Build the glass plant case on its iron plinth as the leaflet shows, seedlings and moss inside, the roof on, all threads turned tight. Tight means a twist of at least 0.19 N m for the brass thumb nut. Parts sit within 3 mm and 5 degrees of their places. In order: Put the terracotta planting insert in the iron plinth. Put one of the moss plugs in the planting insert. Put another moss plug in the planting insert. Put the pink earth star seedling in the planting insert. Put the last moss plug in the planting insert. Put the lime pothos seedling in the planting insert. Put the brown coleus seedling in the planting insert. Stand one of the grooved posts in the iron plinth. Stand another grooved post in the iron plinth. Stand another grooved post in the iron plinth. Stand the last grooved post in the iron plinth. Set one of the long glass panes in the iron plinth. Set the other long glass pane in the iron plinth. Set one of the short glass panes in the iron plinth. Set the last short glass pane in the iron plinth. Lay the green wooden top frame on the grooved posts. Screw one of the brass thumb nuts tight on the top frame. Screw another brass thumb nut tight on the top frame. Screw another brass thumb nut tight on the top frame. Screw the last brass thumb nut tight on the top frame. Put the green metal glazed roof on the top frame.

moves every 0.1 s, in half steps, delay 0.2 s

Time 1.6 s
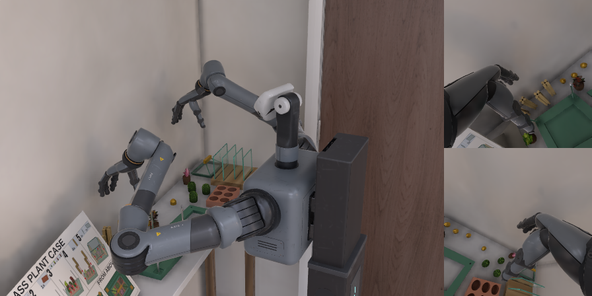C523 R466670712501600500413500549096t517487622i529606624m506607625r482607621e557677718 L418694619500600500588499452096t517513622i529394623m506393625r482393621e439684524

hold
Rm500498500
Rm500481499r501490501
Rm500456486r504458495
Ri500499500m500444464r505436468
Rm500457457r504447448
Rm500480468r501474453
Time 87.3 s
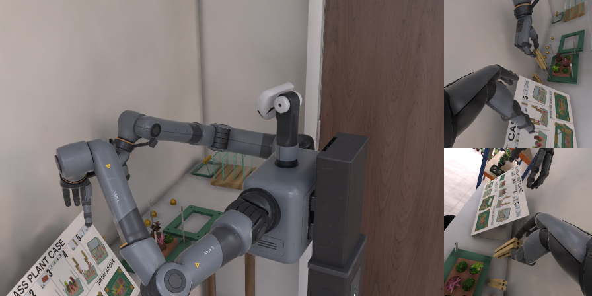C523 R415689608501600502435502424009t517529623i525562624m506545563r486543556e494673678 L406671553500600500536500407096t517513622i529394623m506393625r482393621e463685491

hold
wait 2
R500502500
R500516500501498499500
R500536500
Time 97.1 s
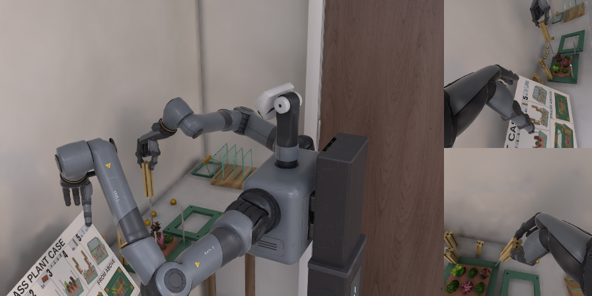C523 R434683647489598484424502565008t516529623i525562624m506545563r486543556e516667703 L406671553500600500536500407096t517513622i529394623m506393625r482393621e463685491

R500500500
R500502500
R500506500
R501508499
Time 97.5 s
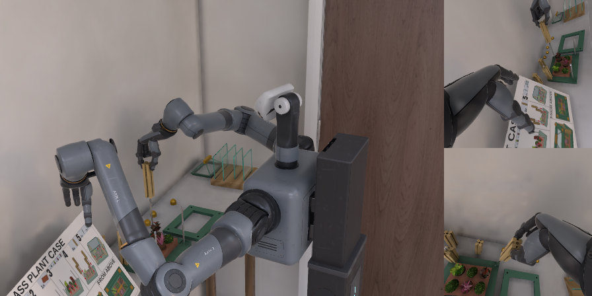C523 R434683647489598484424502565008t516529623i525562624m506545563r486543556e516667703 L406671553500600500536500407096t517513622i529394623m506393625r482393621e463685491

R501508499
R500510500t505515496
R500510500
R500510500
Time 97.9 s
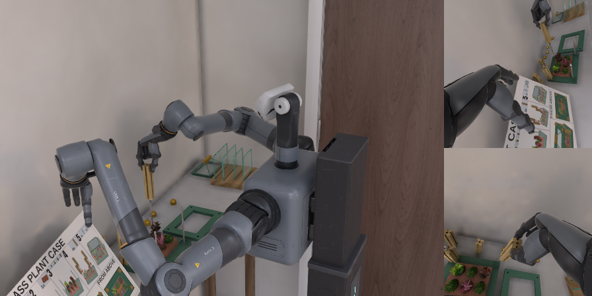C523 R434685647489598484424502565008t516529623i525562624m506545563r486543556e516668704 L406671553500600500536500407096t517513622i529394623m506393625r482393621e463685491

R500510500
R500508500
R500508500
R500508500
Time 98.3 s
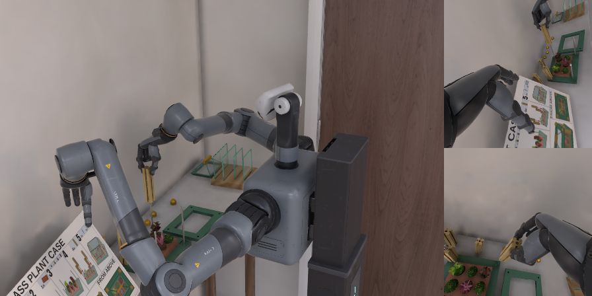C523 R434687647489598484424502565009t517529623i525562624m506545563r486543556e516669704 L406671553500600500536500407096t517513622i529394623m506393625r482393621e463685491

R500508500
R501508501
R501508501
Rt502515496
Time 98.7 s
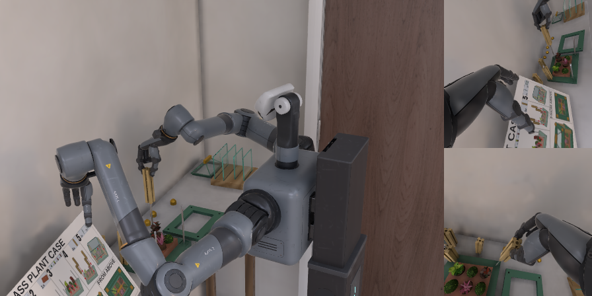C523 R434688647489598484424502565009t517529623i525562624m506545563r486543556e516669704 L406671553500600500536500407096t517513622i529394623m506393625r482393621e463685491

R499500501500500500500
hold
hold
hold
